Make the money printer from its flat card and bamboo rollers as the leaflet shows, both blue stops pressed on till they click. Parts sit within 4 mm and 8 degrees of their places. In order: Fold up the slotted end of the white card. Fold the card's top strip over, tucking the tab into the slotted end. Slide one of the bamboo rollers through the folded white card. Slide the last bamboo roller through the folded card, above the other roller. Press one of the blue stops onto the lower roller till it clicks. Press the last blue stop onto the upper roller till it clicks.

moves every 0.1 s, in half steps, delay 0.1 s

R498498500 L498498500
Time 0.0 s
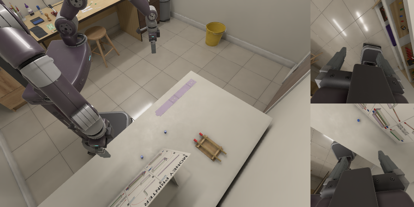C556 R441656308500600500503500400094e406547339 L487675483500600500502500400094e436570474

R498504500 L498504500
R498516502e502518500 L498518500e502520500
R498534502e500536500 L498534500e500536500
R498548502e502548500 L498548500e502548500
R498550500e504548496 L500550502e502550502
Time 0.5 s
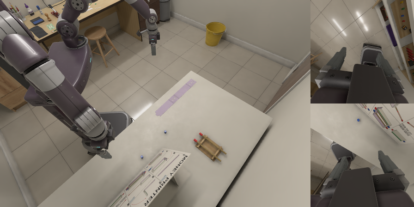C556 R441662308499600500503500400094e407551338 L486680483500600500502500400094e437574474

R498546500e502544498 L498546502e502546500
R498540500e500542500 L498540500e500542500
R498536500e498540502 L498536500e500540500
R498530500e496538504 L498530500e496538498
R498516500e496524504 L498516500
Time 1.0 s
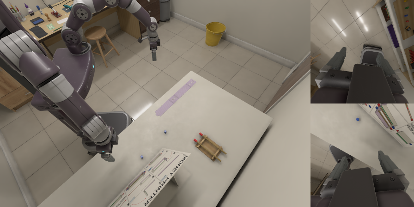C556 R441673308499600500503500400094e407563338 L487692483500600500502500400094e437586474

L498502500
hold
hold
hold
hold
B502503497
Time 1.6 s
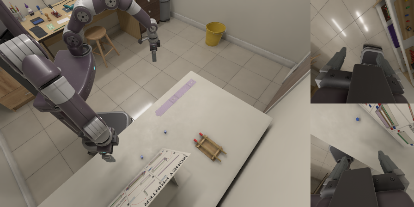C556 R441675308499600500503500400094e406566338 L487693483500600500502500400094e436589474

B506508491
B511515483
B517522476
B522529469
B526535463
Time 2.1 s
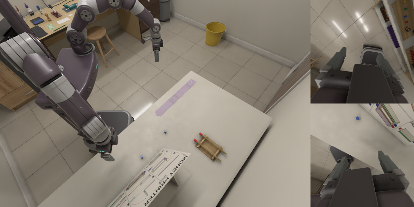C556 R440675309500600501499501400094e407566342 L493693483501600500498500400094e443589476

B531540457
R498498502 B535544452
B538547447
L500500502 B541551443
B543554440
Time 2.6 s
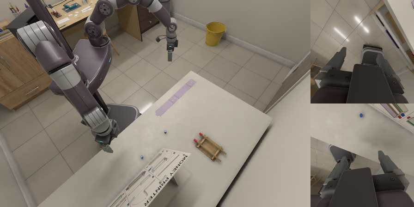C556 R439675319500600500483500402094e412566356 L520693482500600500482500402094e469589483

B545556438
B546557436
B546557436
B546557436
B546557437
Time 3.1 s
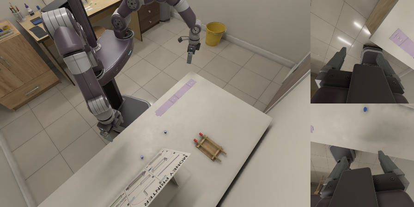C556 R440675331500600500461500408094e422566374 L555693472500600500460500408094e506589484

B544555440
B541552443
B538548447
B535544451
B532540456
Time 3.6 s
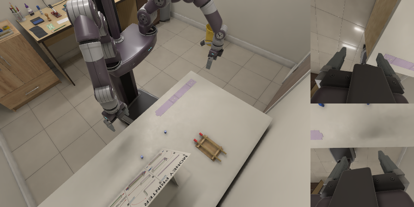C556 R444674343500600500442500418094e435566388 L587694456500600500441500419094e540589479

B528535461
B522529468
B517523474
B513517481
B508510489
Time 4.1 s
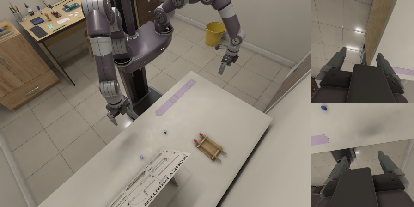C556 R448675349500600500432500427094e444566396 L604694443500600500431500427094e561589471

hold
hold
hold
hold
hold
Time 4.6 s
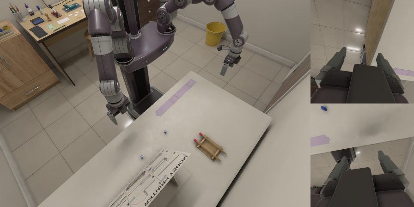C556 R448675350500600501430500428094e446566397 L605693440501600500430500429094e564589470

R518504514500494500470 L496500502498500502460
R533510531500486500500 L490500505496500502460
R553516549500476500500 L485500508492498503460
R569522563500468500500 L479502510490498505462
R578526570500464500500 L475502511489498507500
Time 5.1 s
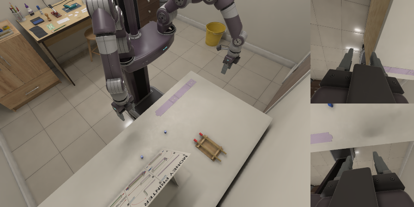C556 R456678357499600501440500420064e451565399 L603694441499600496430496428037e563587471

R582528572500462498500 L471504511487500507500
R584528573500462498500 L467504512485498510500
R584528573500462498500 L461506514485498510500
R584528573502462498500 L459504514483498512500
R584528573502464498500 L457504515481498512500
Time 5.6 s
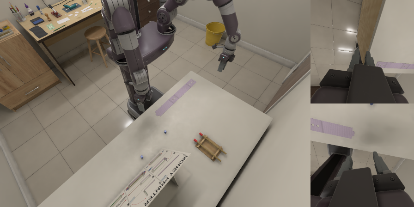C556 R475684374499600500467499406064e461566404 L596695443492599485432484428020e563585475

R584530573502464498500 L457504515481498512500
R584528573500462498500 L457504515481498512500
R584528573500462498500 L457504515481498512500
R584528573502462498500 L458504517481498512500
R584528573502462498500 L457504515481498510500
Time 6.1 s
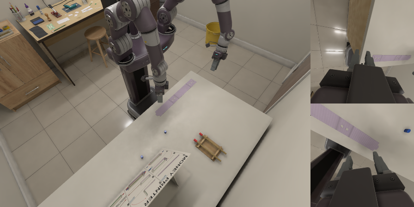C556 R497692392498600499500499400064e478570410 L585697447483594469436465431020e562584481

R584528573502462498500 L457504515481498512500
R584530573502462498500 L457504515483498512500
R584530573502462498500 L457502515483498512500
R584528573502462498500 L459502514483498510500
R584528572502464496500 L463502514483498510500
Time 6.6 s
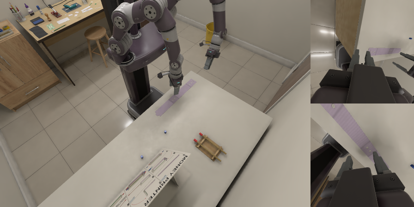C556 R519700411498600499533500406064e494578421 L575698451475585454442449437020e563586488

R584528572502462498500 L467502512485498510500
R584528572502462498500 L471502509489498507500
R582526570502464498500 L475500507490500505500
R573526565502468498500 L479500506492500505500
R558520550502474498500 L483500506494500505500
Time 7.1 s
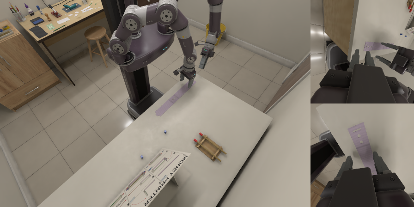C556 R542708431499600499564500424064e509592435 L567699454469576443447437444020e564589493

R540512534502482498500 L488500503496500504500
R520504516502490498500 L492498501
L494498501498500500500
L496498500
hold
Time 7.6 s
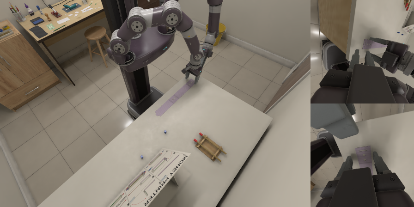C556 R550711437499600500573501432064e512595438 L565699454468574441448434445020e564590494

hold
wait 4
R496498500 L496496500
L494496501
hold
hold
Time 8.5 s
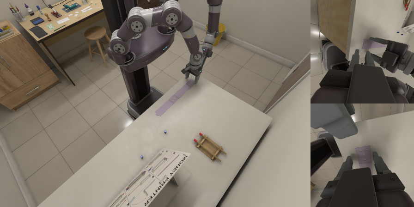C556 R549711437499600500573500431064e511595438 L564699454468574441448434446020e564590494

hold
R498500498
R498504496
R498506496
R498508496500502498500
R498508496
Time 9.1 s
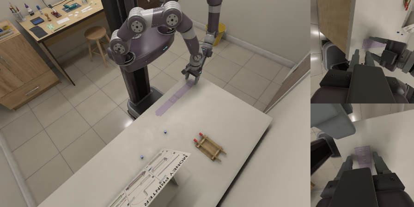C556 R549712436500600500572500431064e512596437 L564699454468574441448434446020e564590494

R497508494
R498508496
R498508496500502500500
R498506496
R496504498
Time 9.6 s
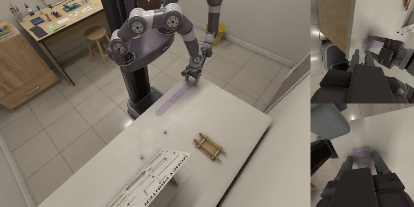C556 R549715435500600500572500430064e513598437 L564699454468574441448434446020e564590494

R496504500
R496504500
R498504500
R498498500
hold
hold
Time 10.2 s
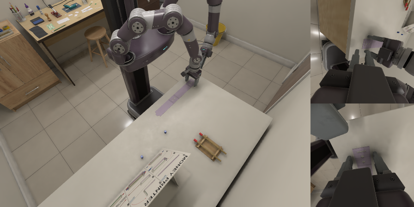C556 R549715435500600500572500430064e513599437 L564699454468574441448434446020e564590494

hold
hold
hold
R498498498500500500481
hold
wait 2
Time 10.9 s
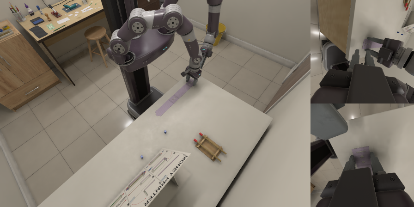C556 R549715435500600500572500430047e513599437 L564699454468574441448434446020e564590494

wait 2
R498496502509500491500 L495498494
R496492502518500482500 L491498491
R496488498524500477500 L486498485
R496488496526500475500 L484498482
R498488496527500473500 L481498476
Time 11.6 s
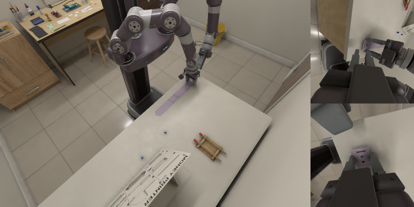C556 R549714435512599513571501430047e510596433 L563699452468574441448434446020e563590492

R498488496527500473500 L479500472500502498500
R496488496527498473500 L477500470
R496488498527498473500 L477498468
R496490498527500473500 L477498470
R494490497527500473500 L479498474
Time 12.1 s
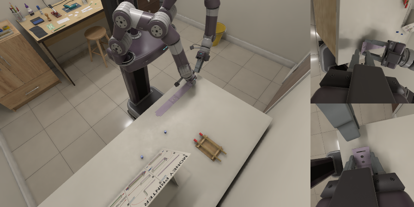C556 R549711435534587536572501430047e497600424 L558699444468574441447434446020e560590487

R493490495527500473500 L484498478
R493490495525500473500 L486498481500502500500
R494492497524500475500 L489498487
R494494497520500480500 L493498491
R496496498513500487500 L496498496
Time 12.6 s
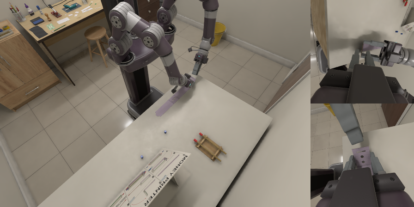C556 R547709433551567553572500430047e489608417 L554699439467574442447435446020e558590482

R496498500
hold
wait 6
R498498502
R500500502
hold
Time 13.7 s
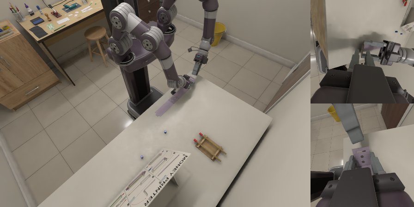C556 R547709433554563556572500430047e488611415 L554699439467574442447434446020e557590482

hold
hold
L491506493502500498500
L484514486504498496500
L484518484
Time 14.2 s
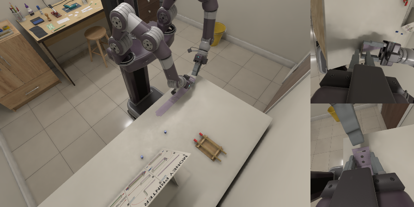C556 R547709433554563556572500430047e489611415 L553700438468575442446435446020e557590481

L487516487
L491510495
hold
L498498502500500498500
hold
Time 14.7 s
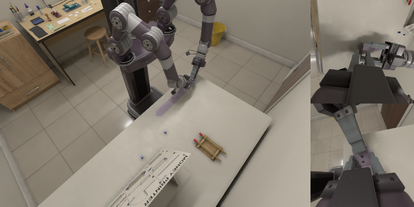C556 R547709433554563556572500430047e489611415 L551703436469576443446436445020e556592478

L498498500
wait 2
L500500500
hold
L500498500
hold
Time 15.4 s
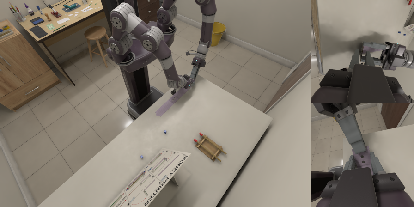C556 R547709433554563556572500430047e489611415 L551704436469576443446437445020e556593478

hold
hold
L498498500500500500479
hold
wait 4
R498498500500500500517
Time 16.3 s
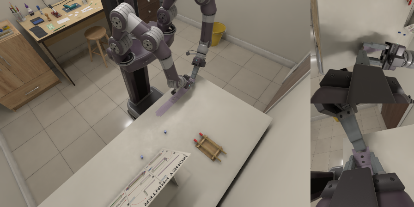C556 R547709433554563556572500430047e489611415 L551703436469576443446437445000e556592478

hold
hold
hold
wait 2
R485494488
R467490469498500502500
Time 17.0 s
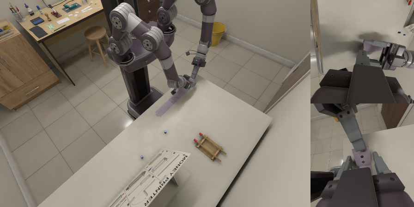C556 R547709433554563556572500430064e489611415 L551703436469576443446437445000e556592478

R448492449485500514500
R437498438473500527500
R435504439460500540500
R437508440453500549500
R442508442447500552500
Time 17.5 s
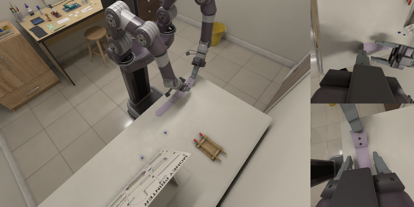C556 R535708421542580544572500430064e484601413 L551703436469576443446437445000e556592478

R444506442447500550500
R450506445456500541500
R455508453465500534500
R457510458473500527500
R466514465483498514500
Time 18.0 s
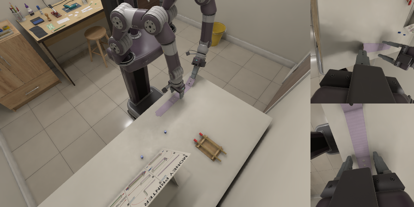C556 R521710406506600507572501430064e495588414 L551703436469576443446437445000e556592478

R473516473 L498498502
R482510486
hold
R498498500
hold
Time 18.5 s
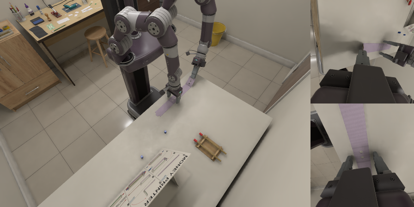C556 R516713401500600501572500431064e497589411 L551703436469576443446437445000e556592478

hold
hold
hold
R498500500
R498504500
R496508500
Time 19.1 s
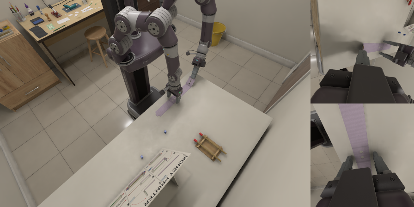C556 R516713401500600500572500431064e497589411 L551703436469576443446437445000e556592478

R496506500498500500500
R498504500
R498504500
R498506500
R498504500
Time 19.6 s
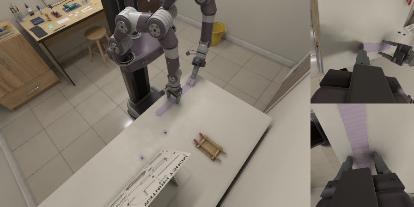C556 R515715400500600499572500431064e498591410 L551703436469576443446437445000e556592478

R498498500
hold
hold
hold
hold
hold
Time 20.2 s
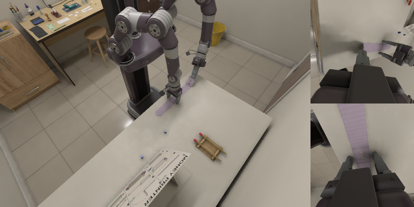C556 R515715400500600500572500431064e498591410 L551703436469576443446437445000e556592478

R500498500500500500481
hold
hold
R498500502
hold
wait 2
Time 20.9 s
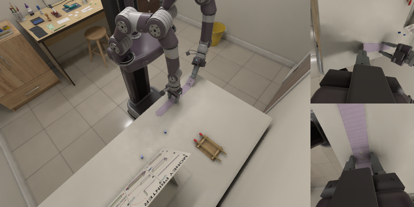C556 R516715400500600499572500431047e498591410 L551703436469576443446437445000e556592478

R498496502493500509500
R498494502486500516500
R498490502480500520500
R500490502476500523500
R500490502474500523500
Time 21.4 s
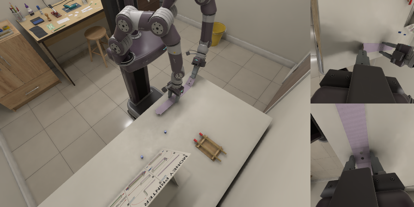C556 R515714401488599489572501431047e500592415 L551703436469576443446437445000e556592478

R500490502474500523500
R500490502476500523500
R502488502476500523500
R502488504476498523500
R502490504476498523500
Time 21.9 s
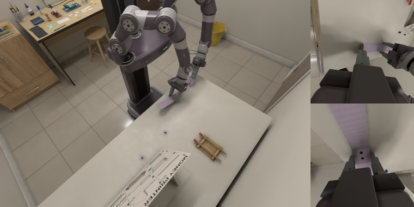C556 R516712401469589468572500430047e505596425 L551703436469576443445437445000e556592478

R500494504478500520500
R500494504482500516500
hold
hold
hold
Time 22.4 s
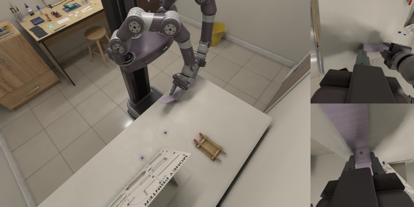C556 R517710402457579456572500430047e510603432 L551703436469576443445437445000e556592478

R498498500500500500519
hold
hold
hold
hold
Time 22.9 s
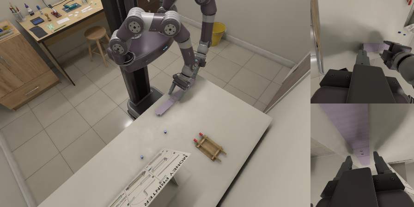C556 R517710402457579456572500430066e511603432 L551703436469576443446437445000e556592478

hold
R487500489505500493500
R475500476513500487500
R462500460522500478500
R451500451529500471500
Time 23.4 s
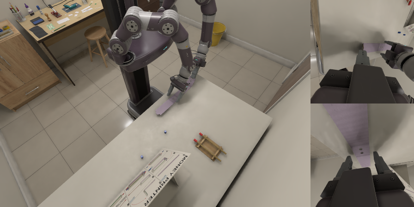C556 R514710399462584461572500431066e508601428 L551703436469576443446436445000e556592478

R442500444535500466500
R442498442537500466500
R444496446533500468500
R451496451531500471500
R459496458526500475500
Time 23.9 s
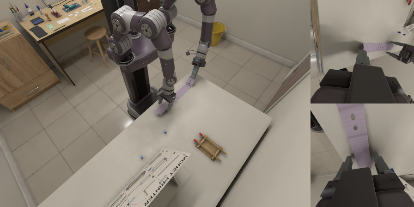C556 R500711385489599489572501430066e491588406 L551703436469576443446437445000e556592478

R468498465518498480500
R471498473512498485500
R475496476513498487500e458500462
R480494478513500487500e456504468
R482496480513500487500
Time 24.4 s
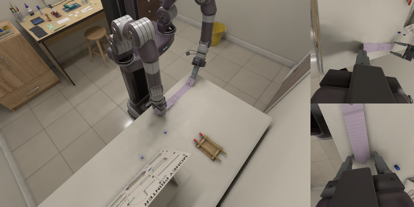C556 R492710376505600506572501431066e481585388 L551703436469576443446437445000e556592478

R482498482511500487500
R489498489
R496498498
R500498502500498500500
hold
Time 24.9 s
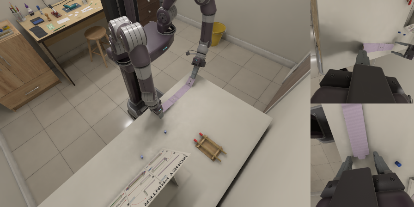C556 R489710373512599512572500430066e473586383 L551703436469576443446437445000e556592478

hold
R498498502
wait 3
R498506502
R498514502
R498516502
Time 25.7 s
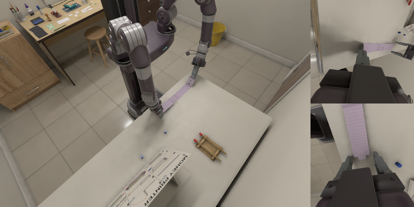C556 R489711373512599512572500431066e473587383 L551703436469576443446437445000e556592478

R498514502502500500500
hold
hold
R498498502
hold
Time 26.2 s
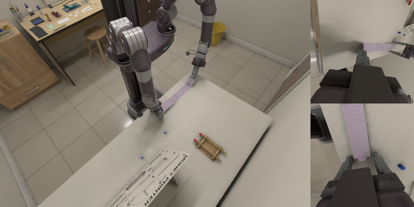C556 R489713373512598513572501431066e474590382 L551703436469576443446437445000e556592478

hold
R500498500498500500479
hold
hold
hold
hold
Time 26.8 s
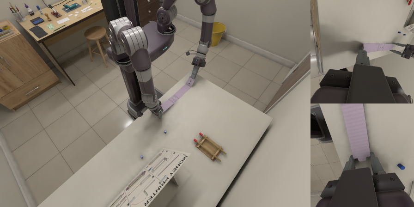C556 R489713373512599512572500431047e474589382 L551703436469576443446437445000e556592478

hold
R501486506493500509500
R503472508484500518500
R503468510480500520500
R507472511484500516500
R507476509485500514500
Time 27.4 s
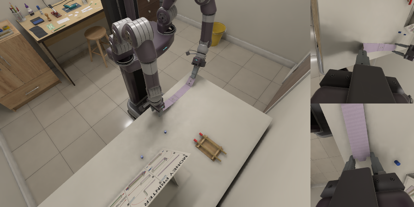C556 R489708374501600502572501431047e479584386 L551703436469576443445437445000e555592478

R507474509484500516500e524478540
R507466509478500520500e529478549
R509456511474500523500
R514448515474500523500
R523438524480500516500
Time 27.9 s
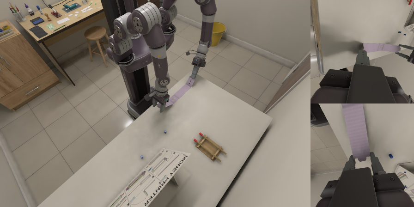C556 R492700376484597484572500430047e486578398 L551703436469576443445437445000e555592478

R534432537
R543430548502500498500
R552434555509500491500
R559444562515500486500
R566456567520500482500
